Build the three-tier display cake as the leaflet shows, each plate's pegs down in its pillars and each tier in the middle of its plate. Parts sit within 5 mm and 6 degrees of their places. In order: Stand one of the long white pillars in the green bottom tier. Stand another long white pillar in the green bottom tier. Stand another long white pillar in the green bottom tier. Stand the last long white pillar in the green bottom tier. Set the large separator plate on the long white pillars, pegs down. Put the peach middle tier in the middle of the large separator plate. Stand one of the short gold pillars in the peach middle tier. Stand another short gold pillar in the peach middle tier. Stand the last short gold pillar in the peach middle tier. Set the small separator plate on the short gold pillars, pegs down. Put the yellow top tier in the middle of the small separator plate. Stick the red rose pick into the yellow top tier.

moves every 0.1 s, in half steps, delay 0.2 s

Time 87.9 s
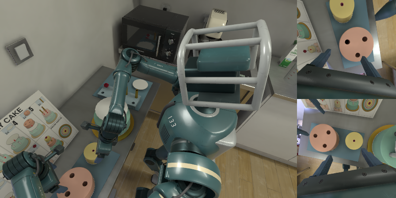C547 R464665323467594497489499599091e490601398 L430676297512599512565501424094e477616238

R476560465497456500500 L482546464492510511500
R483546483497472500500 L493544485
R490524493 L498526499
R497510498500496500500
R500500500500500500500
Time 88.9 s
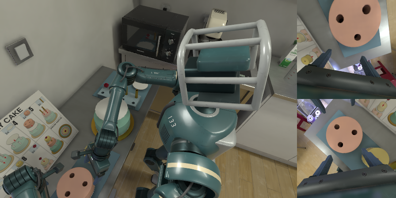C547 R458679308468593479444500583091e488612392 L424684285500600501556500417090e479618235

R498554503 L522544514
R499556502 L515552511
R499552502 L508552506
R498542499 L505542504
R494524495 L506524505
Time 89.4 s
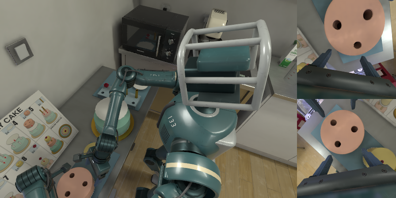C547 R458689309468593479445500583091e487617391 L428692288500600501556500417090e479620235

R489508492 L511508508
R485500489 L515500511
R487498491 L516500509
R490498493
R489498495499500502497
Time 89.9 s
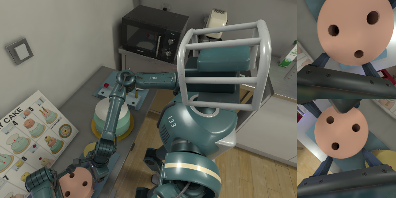C547 R456695307469593479445500583091e487621388 L430698289500600500556500417090e479623235

R489498495498500503508 L510500510
hold
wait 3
R489484495 L509486509
R489468495498498503500 L509470509
R491448496 L511450508501498498500
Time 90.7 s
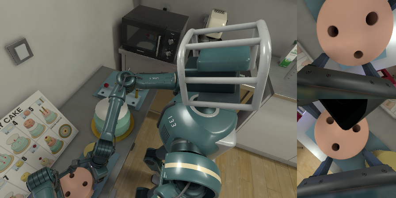C547 R456695307470593480444500583091e487621388 L431698289499600500556500417090e479623235

R491434499498498503500 L513438509
R492424507498496503500 L514428515502496497500
R494424518498494503500 L517426527502494497500e499466504
R499432542496492502500e505458558 L525434548502492497500e489470515
R506442564496488502500e508458578 L530444567502490497500e482476524
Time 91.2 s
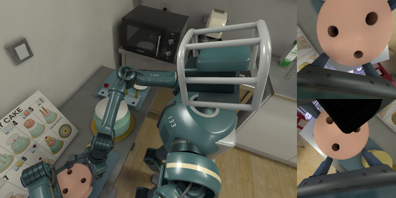C547 R456682308470593480443500582091e487615391 L431685289499600500558500418091e480618234

R507448575495488504500 L535450578502488497500e477476535
R511456577496488502500 L537458579502488497500
R509456579496488502500 L537458582504488498500
R509454579498488503500 L536456583504488498500
R511456580496488502500 L537456584504488498500
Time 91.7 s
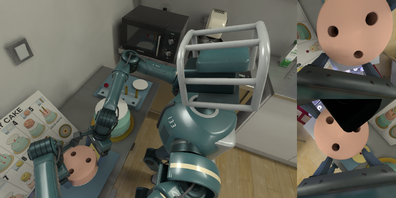C547 R460668327473593476434500575091e491605414 L437671305499600499567500426091e475611242

R511458580496486502500 L537458584504488498500
R510464581497486500500e545490585 L539464586504488498500
R511470583499486502500 L539470588505486496500
R512478585496484502500 L541478589504486498500
R512488585496482502500 L543486591504484498500
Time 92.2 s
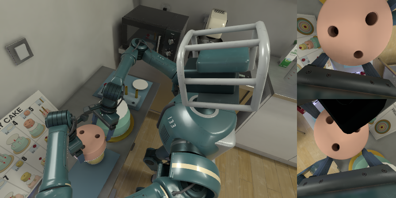C547 R464658349476593473425500566091e502602437 L444661325499600498576500435091e469605256

R512494588497482500500 L542494592504482498500
R511498587497482500500 L543498593507482498500
R511500587496482502500 L542498592506482499500
R512500585496482502500 L543498593506484499500
R512500585497482500500e567514547 L543498593504484498500
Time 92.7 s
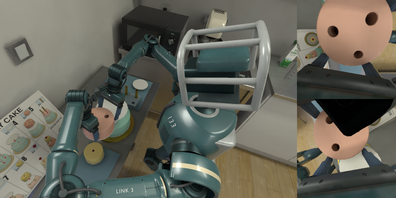C547 R468657370481593469415500553091e514607452 L452660343500600498585499448091e465603270

R511500583497482500500 L542498592504484498500
R510500574499482502500 L539498586506484499500
R510500561498486503500 L535500575506486499500
R505500544497490500500 L528498557506492499500
R503500527497494500500 L520498544506494499500
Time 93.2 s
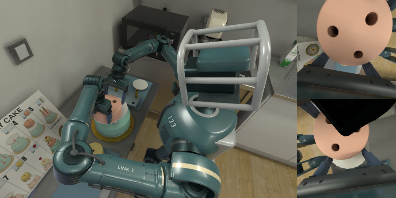C547 R472657395487593466407500537091e534612466 L461660366499600498593500464091e465602293

R502498511497496500500 L514496528
L510496517
hold
hold
hold
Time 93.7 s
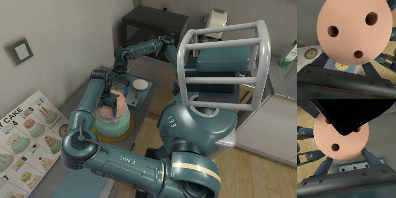C547 R473658401488593466405500532091e537613467 L463660372500600498595500469091e466602298

hold
R497498490
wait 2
R497504490 L507504510
R498510489498500503500 L509512509
R498512489 L509516509504502501500
R497506488496500505500 L506512509506502502500
L506508509
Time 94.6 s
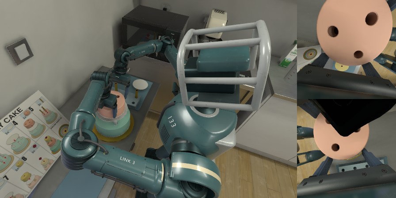C547 R473659401488593466405500532091e537613467 L463662372499600499595500469091e466602297

hold
hold
R497502490
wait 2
R496502492498500503519 L506504509503502500519
R498502496 L504504505
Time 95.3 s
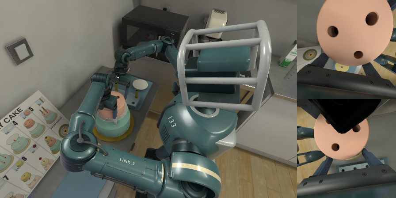C547 R473660401488593466405499532091e538614467 L463663371499600500595501469091e466603296

R502502504 L501502496
R507500518 L495500484
R509494531 L492496477
R514490545500502500495 L491494471
R520486564503512500500 L488492462
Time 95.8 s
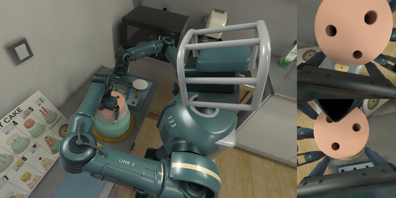C547 R474660403486593465405498532110e541615469 L463664370499600501595502468110e465603294

R523484574505526496485 L484488451
R514488555509542494500 L479482440507500498500
R504494525512554494488 L478478439518500493500
R499498509513562492500e492484497 L480476446528498488500
R499498504511564488489e484478495 L483474458537498487500
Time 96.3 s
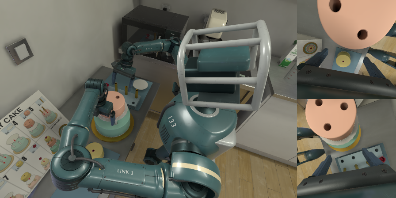C547 R478657417482594472415499552090e551615471 L460660358500600505595502468110e465603278

R501498506509564487500 L488472466539498487500e516526403
R501498506508564489488 L488472469541498485500
R502498504507564488500 L488470469541498485500
R502498504505562486488 L488470469541498485500
R502498504503562485500 L488468469542498486500
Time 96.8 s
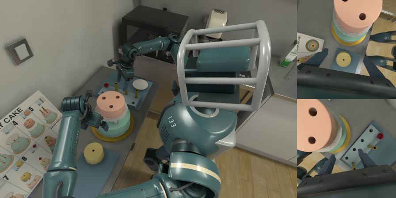C547 R478656419482598490451499587066e547610470 L456654349510594534595501470110e468608257

R503498502502564484489 L488470469541498488500
R504498501499562484500 L487472471535498489500
R503498500498558486495 L489474475530500490500
R503498500497546490500 L493480482523500492500
R503498500498532493500 L495488486516500495500
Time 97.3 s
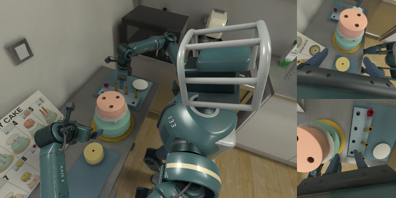C547 R479656419494600500505500600044e539608467 L453646341518574565596501472110e476618239

R502500501498516496500 L498494493510498497500
R500500500 L498498499
hold
hold
B500499499
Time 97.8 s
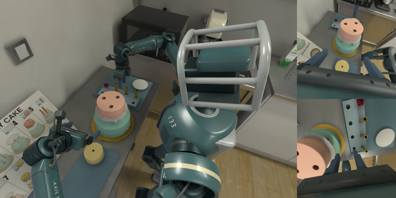C547 R479656419500600499530501595040e537607466 L452643338521564574596500473110e480622234

B501495493
B501487483
B502479473
B502474469
B502475470
B502482477
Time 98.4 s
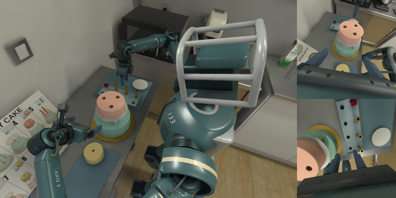C547 R485655430500600499535501594040e547607475 L453643350525564573595500468110e474622248

B501492489
hold
hold
hold
hold
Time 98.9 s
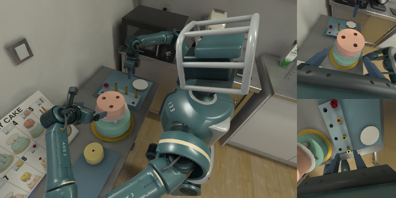C547 R491656440500600499540501592040e554607481 L454643362529564571593500462110e471622257

hold
R500500500
hold
hold
R505512496
R513528492
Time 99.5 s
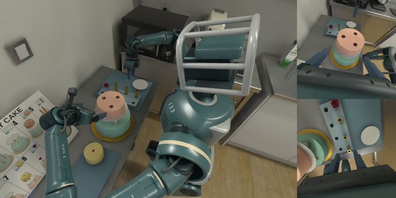C547 R491656440500600499540501592040e553607481 L454643362529564572593500463110e471622256

R521546488
R528558486
R532564484
R531562485
R523548489
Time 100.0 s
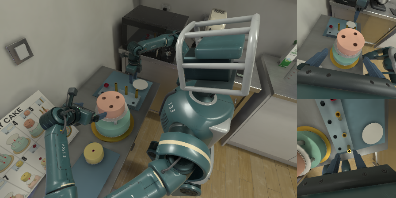C547 R496666437500600500540501592040e556612482 L454643362529564572593500463110e471622256

R514532491
R508518496
hold
R500500500
hold
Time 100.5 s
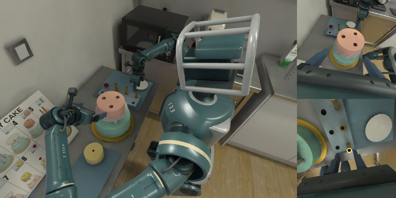C547 R500675435500600500540500592040e558615483 L454643362529564572593500463110e471622256

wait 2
R502512507500500500496
R505528511500500500491
R505544511
R502552507499500502497
R500548503e500510500
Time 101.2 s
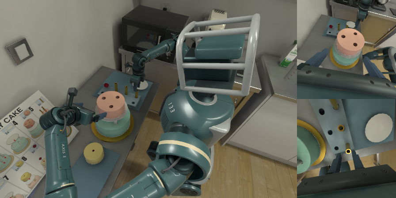C547 R500678436500600500540500592031e559616483 L454643362529564572593500463110e471622256

R500536500
R500518500500500500500
hold
R500500500
R500500500500500500471
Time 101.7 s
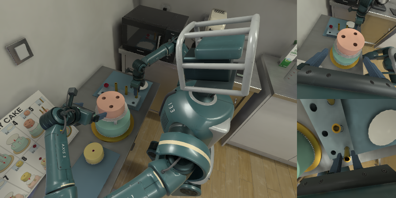C547 R501688437500600499540501591028e559619483 L454643362529564572593500463110e471622256

hold
hold
hold
hold
hold
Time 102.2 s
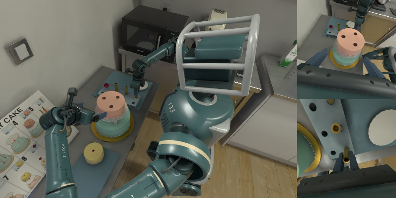C547 R501688437500600499540501591016e559619483 L454643362529564572593500463110e471622256

R500478500
R500454500
R498424499
R496406495
R490398480
R481400461e456456485
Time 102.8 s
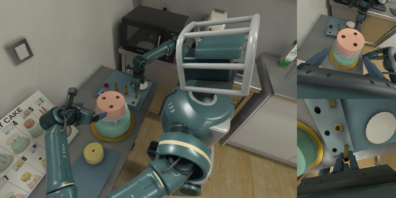C547 R501679437499600499540501592016e560616483 L454643362529564572593500463110e471622256

R473404446e439448478
R469406440e434448472
R469408438e434444464
R466410438e437446461
R466412435e437446454
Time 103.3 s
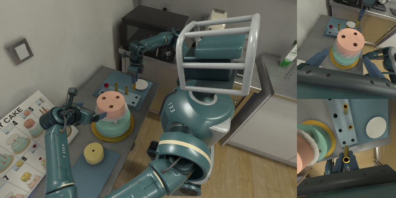C547 R496654427500600499540501592016e549605479 L454643362529564572593500463110e471621256

R465418430500502500500
R459440421
R453464409
R447486399
R447498397
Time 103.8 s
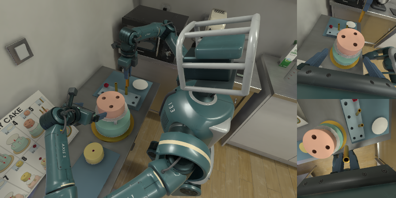C547 R485631407500600499540501591016e528590462 L454643362529564572593500463110e471621256

R448504402
R451506407
R465516430
R479522457
R490518483
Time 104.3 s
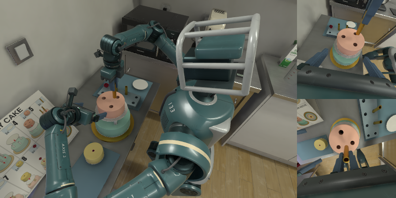C547 R472631381501600499540501591016e512587442 L454643362529564572593500463110e471621256

hold
hold
hold
hold
hold
hold
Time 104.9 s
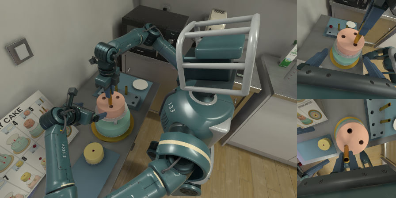C547 R470634377500600499541501591016e511588440 L454643362529564572593500463110e471621256

R501502498
R502504497
R505508494
R504510495
R501510498
R500510500
R500512500
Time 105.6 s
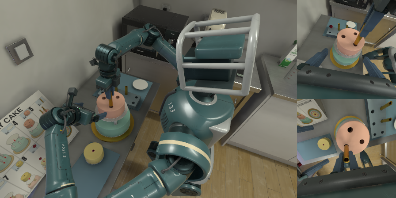C547 R471635376500600499541501591016e510589440 L454643362529564572593500463110e471622256

R500512500
R500512500
R500510500
R500510500
R500508500
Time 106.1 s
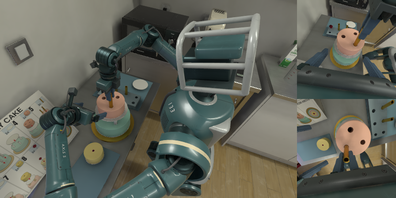C547 R471638376500600499541501591016e510590440 L454643362529564572593500463110e471622256

hold
hold
hold
R500510500
R500524500e500502503
R500536500
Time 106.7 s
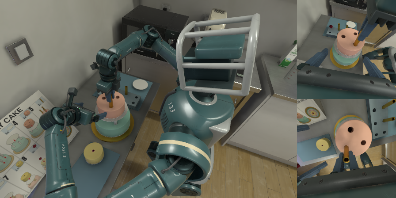C547 R471640376500600499541501591016e510591440 L454643362529564572593500463110e471622256

R500538500
R500536500
R500530500502498501514
R500516500
hold
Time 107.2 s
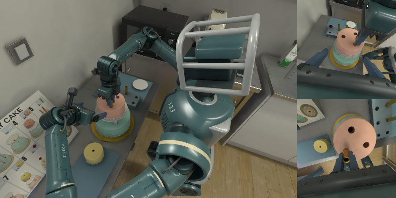C547 R471648376500600499541501591016e509593441 L454643362529564572593500463110e471621256

hold
R500500500
hold
hold
hold
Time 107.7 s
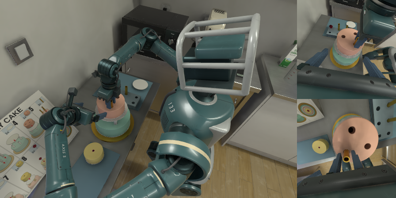C547 R471650376500600500540500592030e508594441 L454643362529564572593500463110e471621256

R500480500500500500504
R500460503500500500510
R501440518
R505438541
R506458569
